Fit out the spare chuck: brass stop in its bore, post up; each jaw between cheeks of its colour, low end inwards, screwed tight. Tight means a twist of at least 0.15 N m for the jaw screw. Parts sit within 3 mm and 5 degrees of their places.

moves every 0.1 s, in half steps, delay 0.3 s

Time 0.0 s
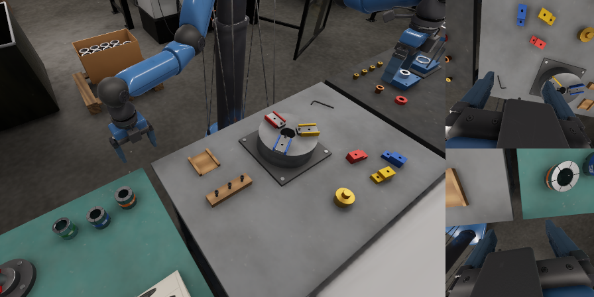C550 R432653375500600500421500438094e474595443 L629606410500600500421500438094e606573482

hold
B501498496
B502492485
L498500499 B503485470
B505478457
B506472446
B506468438
B507465432
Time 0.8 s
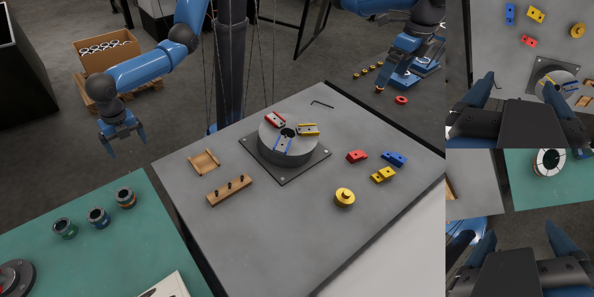C550 R420652379499600500418499443094e467595443 L619606400499600499418499443094e601573476

B507464430
B507465431
B506468436
R502496504 B506472444
B505477454
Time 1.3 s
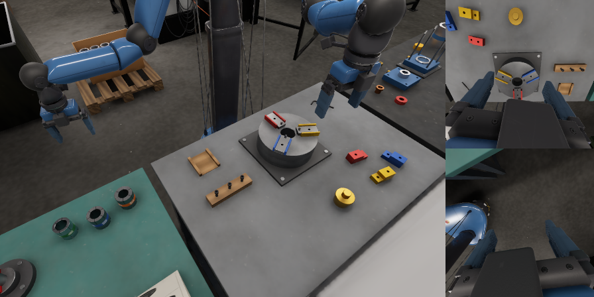C550 R366654399500600500405500468094e428595450 L562606365500600500405500468094e565573441

B504484467
B502491481
B502498494
B506503500
B513506501
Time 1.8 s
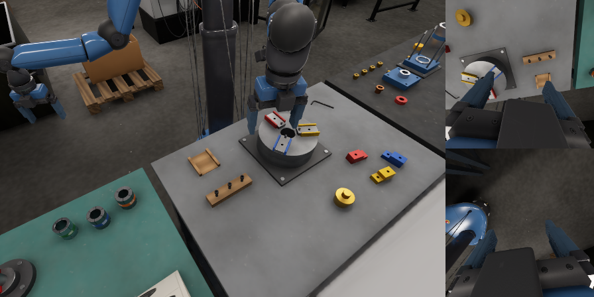C550 R338654417501600500401501483094e408595458 L527606354501600500401501483094e543573428

B520509500
B525511500
B528512500
B528512500
B527512500
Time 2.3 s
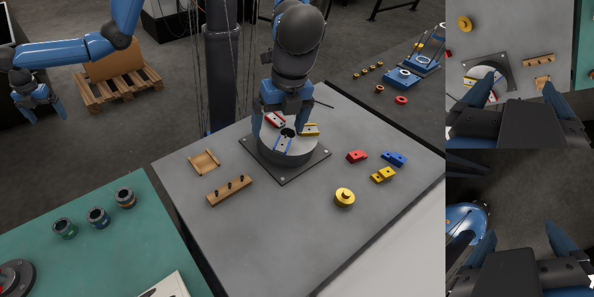C550 R345653411500600500401500483094e414595450 L534606347500600500401500483094e548573421

B523511500
B518509500
B511505500
hold
hold
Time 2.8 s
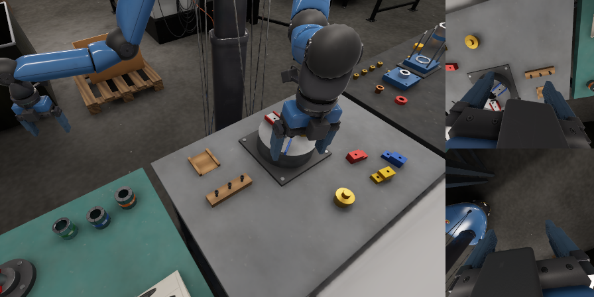C550 R353653398500600500401500483094e421595440 L542606334500600500401500483094e555573410

hold
hold
hold
hold
hold
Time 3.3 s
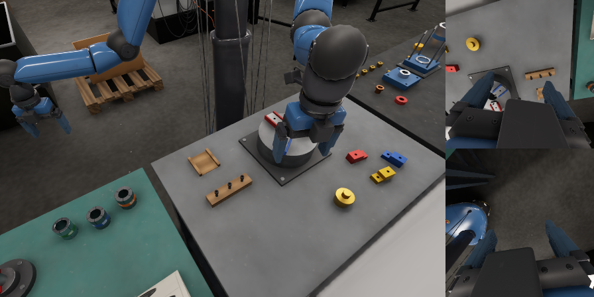C550 R353653397500600500401500483094e422595437 L542606333500600500401500483094e557573408

hold
hold
hold
L524524508500500500460
L551552512500500500460
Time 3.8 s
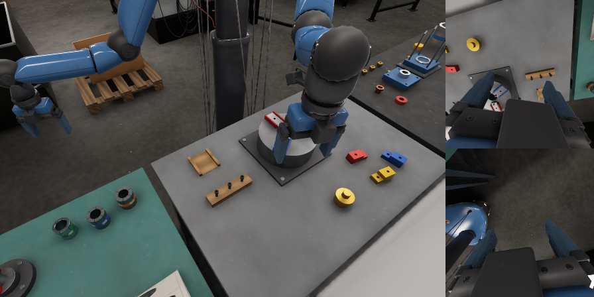C550 R354653396500600500401500483094e422595437 L543606333500600500401500483094e557573408

L567568514500500500460
L573572513500500500460
L573576516500500500471
L572574518
L572572518
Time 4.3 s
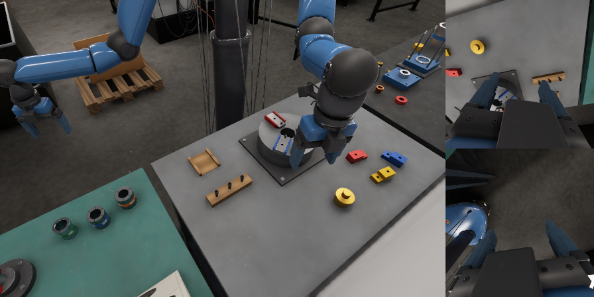C550 R353653397500600500401500483094e422595437 L554618335500600500401500483070e562578411

L572574518
L572576518
L573574516
L575574515
L572574515
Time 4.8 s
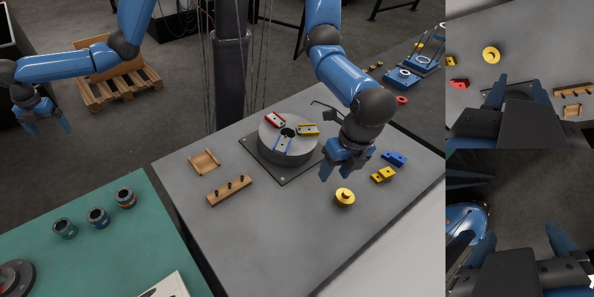C550 R353653397500600500401500483094e422595437 L574639340500600500401500483048e571586419

L562564515
L549548512
L528526506
hold
hold
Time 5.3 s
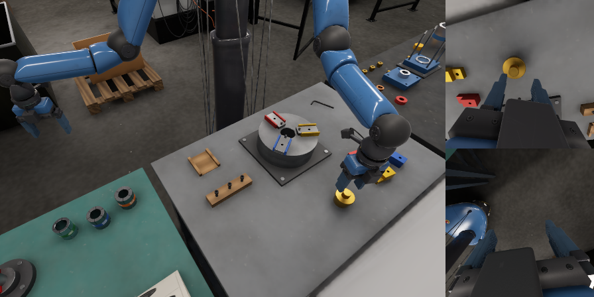C550 R353653397500600500401500483094e422595437 L594660344500600500401500483048e581588422

hold
L497520500
L497540500
L499542502
L500534500
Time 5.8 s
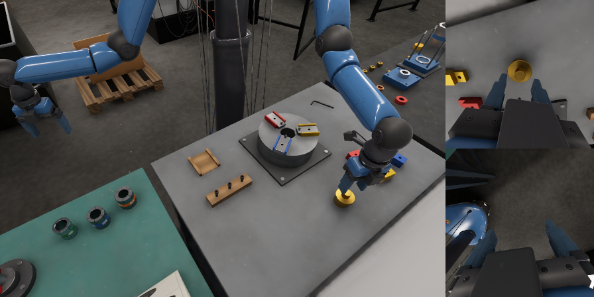C550 R353653397500600500401500483094e422595437 L595662344500600500401500483048e581588421

L500520500
L500506500
hold
L500498500500500500460
L500500500500500500460
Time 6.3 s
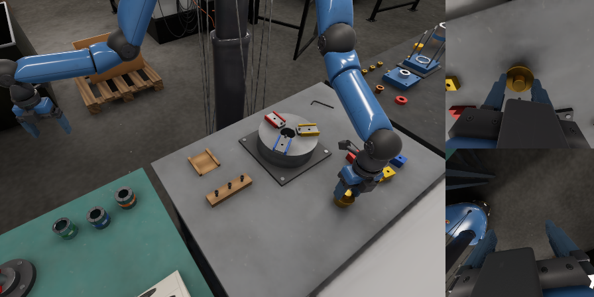C550 R353653397500600500401500483094e422595437 L595670344500600500401500483048e581586419

L500500500500500500460
L500498500500500500460
L500498500500500500470
hold
hold
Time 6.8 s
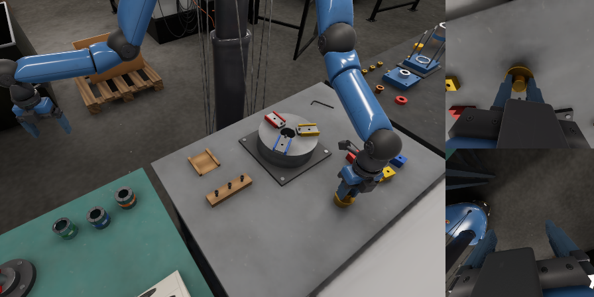C550 R353653397500600500401500483094e422595437 L595670344500600500401500483024e581585419

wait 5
L496468505
L489438514
L477422533
L466420554
L459426567
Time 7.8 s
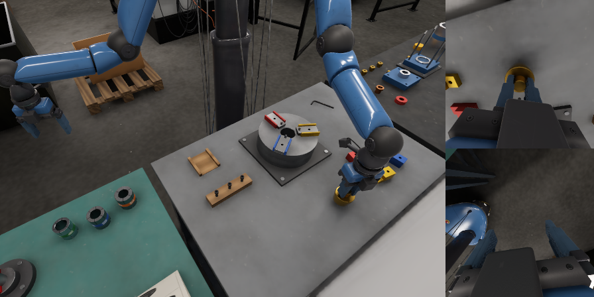C550 R353653396500600500401500483094e422595437 L594666345500600500401500483023e581587421

L455434569
L452444572
L452448572
L450458575
L449466579
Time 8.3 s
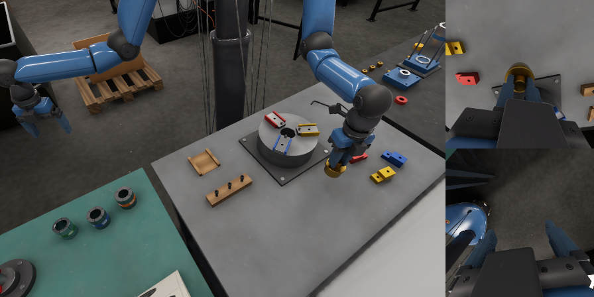C550 R353653397500600500401500483094e422595437 L583646363500600500401500483023e575601442

L447478583496500499500
L447486583492500501500
L445492584493500502500
L448496581
L456504567
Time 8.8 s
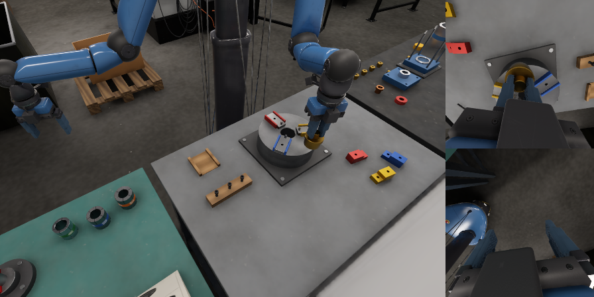C550 R353653396500600500401500483094e422595437 L570640382500600497401500483023e571607457

L468510551504500501500
L482506529
hold
hold
hold
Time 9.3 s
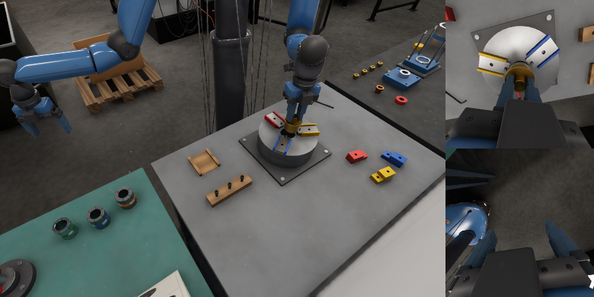C550 R353653397500600500401500483094e422595437 L559642400500600497401499483023e570609476

L499512502503500500500
L496530502506500499500
L496530502504500498500
L499522502
L499522502
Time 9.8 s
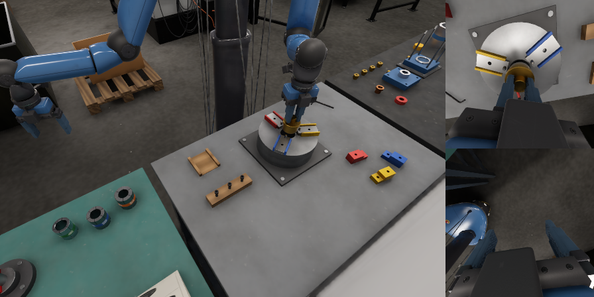C550 R353653397500600500401500483094e422595437 L558646401500600500401500483023e570609477

L499522502
L500522500
L500516500
L500512500
L500508500
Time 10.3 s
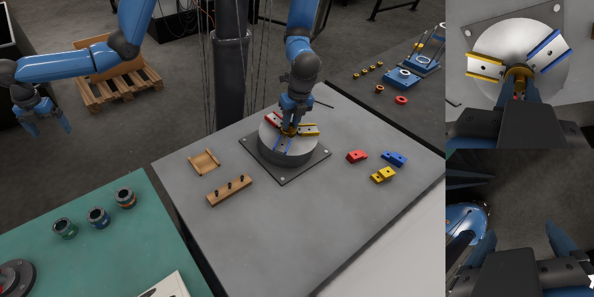C550 R353653397500600500401500483094e422595437 L558653401500600500401501483023e570609478

L500502500
hold
hold
hold
L500496500500500500500
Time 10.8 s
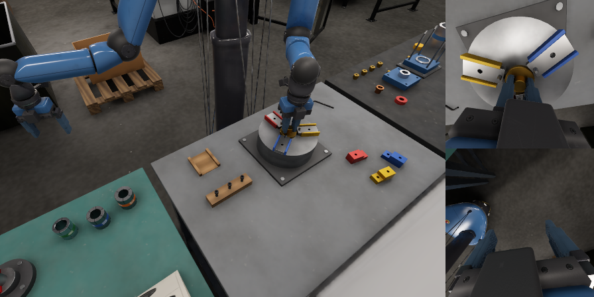C550 R353653397500600500401500483094e422595437 L558656401500600500401500483023e571609479

hold
hold
hold
L500494500
hold
hold
hold
L500500500500500500511
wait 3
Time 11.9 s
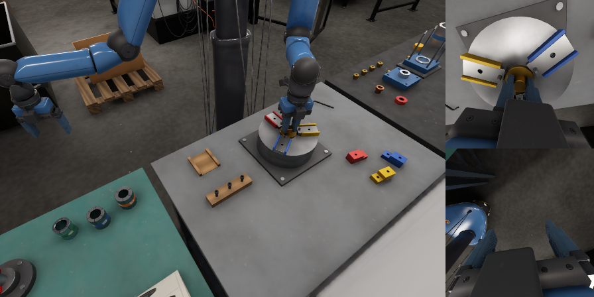C550 R353653397500600500401500483094e422595437 L558656401500600500401500483023e571609479

L500494500500500500520
L502474501500502500500
L512460497500508500500
L552460482500524497500
L582482469500540497500
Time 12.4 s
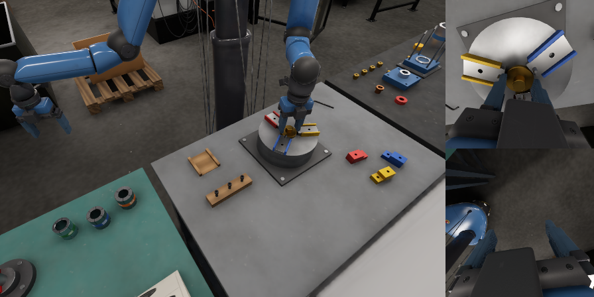C550 R353653397500600500401500483094e422595437 L557655401499600500401499484053e571609479

L595496462500544500500
L599502460501546498500
L597508459501546498500
L596514460500546500500
L596518460498546499500
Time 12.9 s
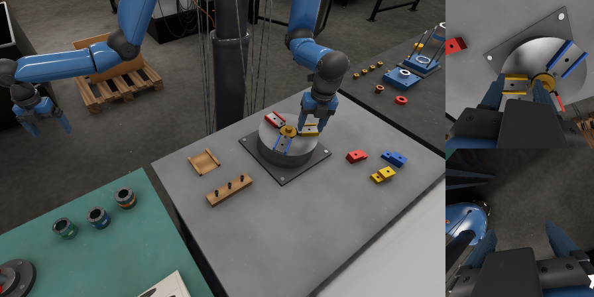C550 R353653397500600500401500483094e422595437 L576649394499600500401499514054e571609472

L595522462500544497500
L595526462500544497500
L596530460498546499500
L596532460498546499500
L595530462498546499500
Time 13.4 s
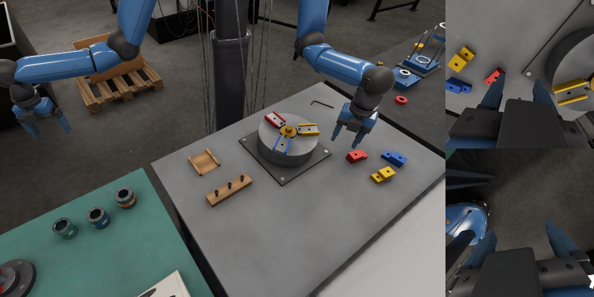C550 R353653397500600500401500483094e422595437 L602653383500600501416499554054e577607459

L595530462498546499500
L591528464500544497500
L578524467500538497500
L561520474498530499500
L533510487498516499500
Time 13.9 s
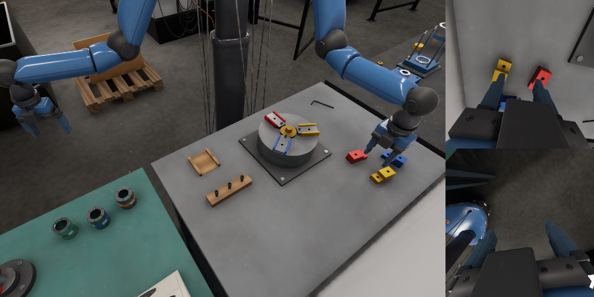C550 R353653397500600500401500483094e422595437 L628662372500600500447500585054e589600444

L510502497
hold
L497500500500500500500
hold
hold
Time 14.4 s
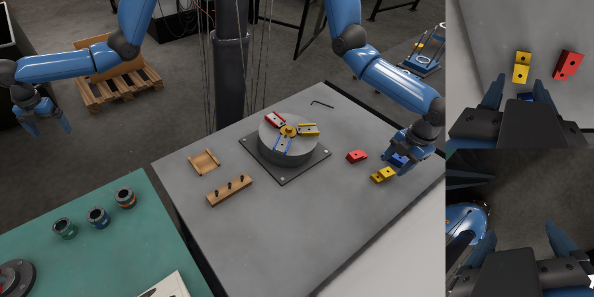C550 R353653397500600500401500483094e422595437 L639665367500600500463500593054e598593435

hold
hold
L500500500
L500500500
hold
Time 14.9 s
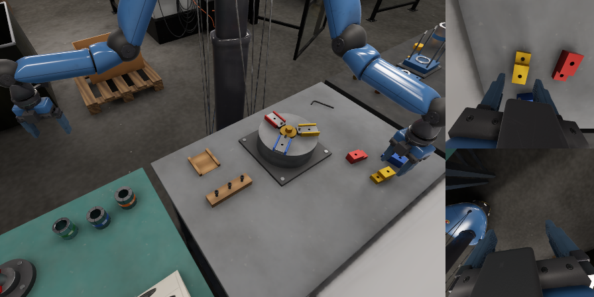C550 R353653397500600500401500483094e422595437 L639665367500600500463500593054e598593435

hold
L499526502
L499552502500498500500
L499556502
L500544500
L500524500
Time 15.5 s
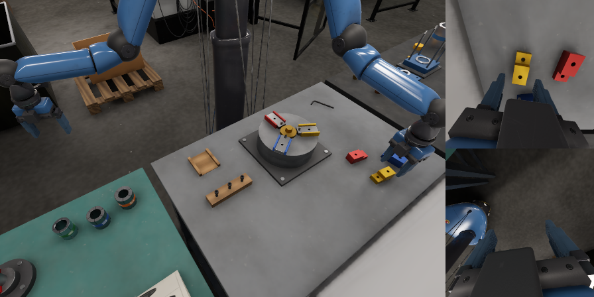C550 R353653397500600500401500483094e422595437 L639670368500600500463500593054e599592433

hold
L499500502
L499500502500500500460
L499500502500500500460
L500500500500500500460
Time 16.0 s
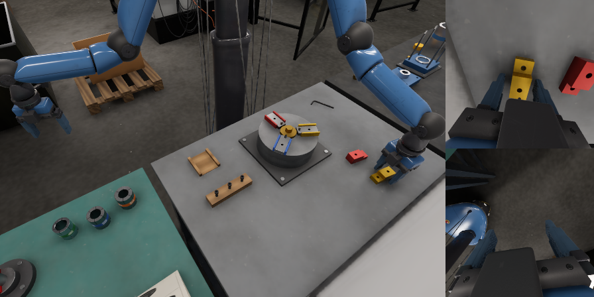C550 R353653397500600500401500483094e422595437 L639678367500600500462500593054e600590431

hold
hold
L502498501500500500460
L502498501500500500468
hold
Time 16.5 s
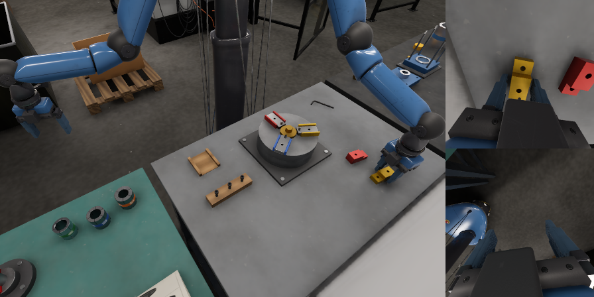C550 R353653397500600500401500483094e422595437 L639678367500600500462500593037e600590431

hold
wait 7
L491466505500504500500
L479436511500508500500
L456430524500510500500
L434438537500512500500
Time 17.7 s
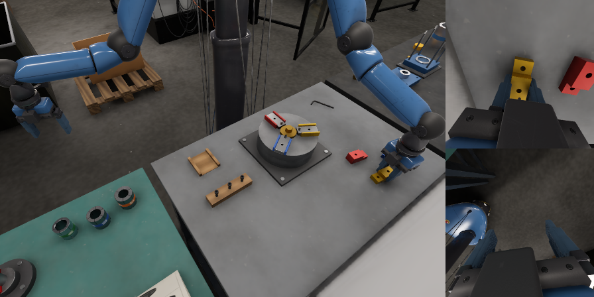C550 R353653397500600500401500483094e422595437 L638675368500600500463500593032e599592433

L421448543500512500500
L417454545502512501500
L416458544502512501500
L416460544502512501500
L416462547502512501500
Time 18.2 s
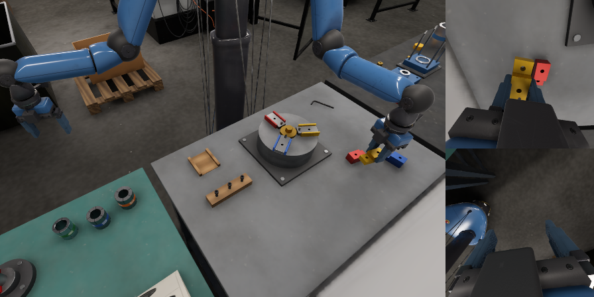C550 R353653397500600500401500483094e422595437 L623660376501600499472501596032e588601446

L413464547502512501500
L412468548502510501500
L412474548500510503500
L409482549500512503500
L411490547502512501500
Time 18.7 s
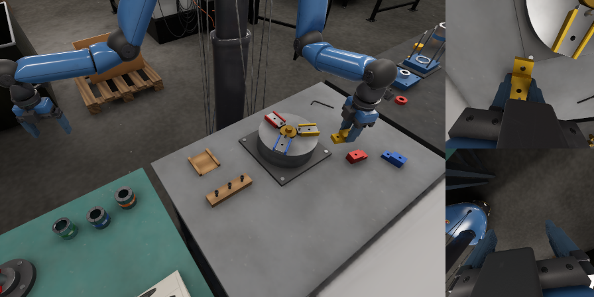C550 R353653397500600500401500483094e422595437 L597649390501600500484500599032e575608465

L428506538500510500500
L448518528500506500500
L473514515500504503500
L494506505
hold
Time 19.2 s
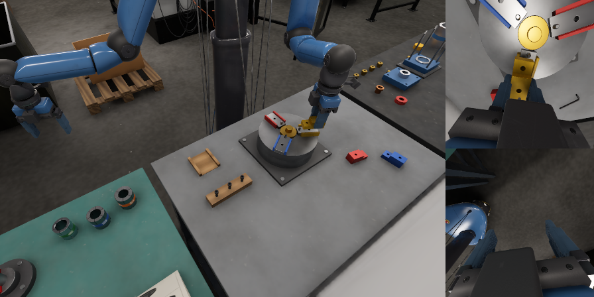C550 R353653397500600500401500483094e422595437 L577648401501600500493500600032e571609479

hold
hold
L497502500
L496506502501500498500
L497510500
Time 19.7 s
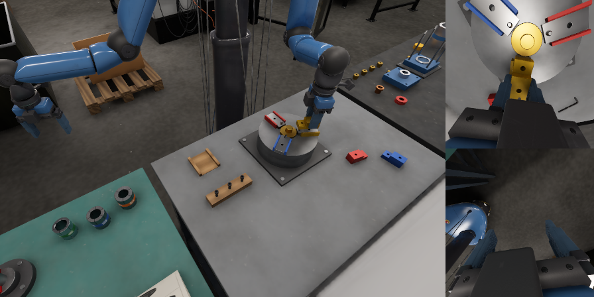C550 R353653397500600500401500483094e422595437 L576649402500600500494500600032e571609480

L500510500
L500508500
L500510500
L500510500
L500508500
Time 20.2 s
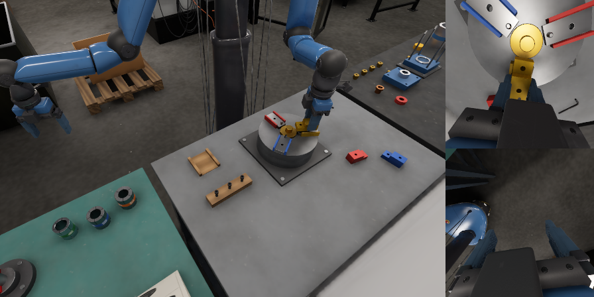C550 R353653397500600500401500483094e422595437 L575651402500600500494500600032e571609480

L500506500
hold
hold
L500498500
hold
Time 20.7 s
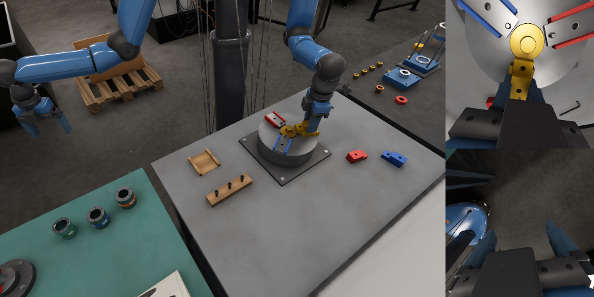C550 R353653397500600500401500483094e422595437 L575654402500600500494500600032e571609480

hold
hold
L500500500500500500514
hold
hold
hold
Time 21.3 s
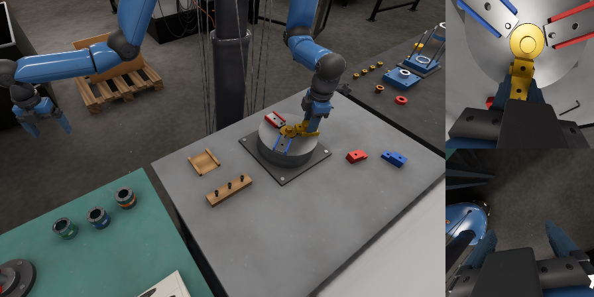C550 R353653397500600500401500483094e422595437 L575653402500600501494499600032e571609480

hold
hold
L502490501498500499508
L502468501
L514454495500496500500
L549464485500488500500
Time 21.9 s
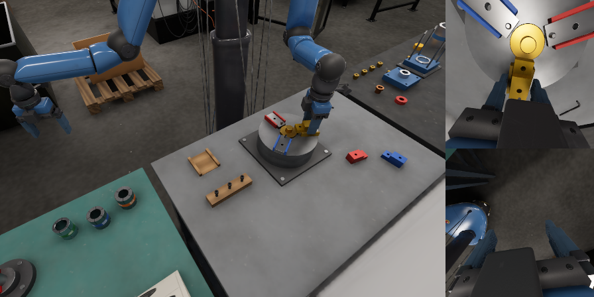C550 R353653397500600500401500483094e422595437 L575654402500600501494499600046e571609480

L581484474500484500500
L594504469502484501500
L594524469500482500500
L592540470500482500500
L586552473500484500500
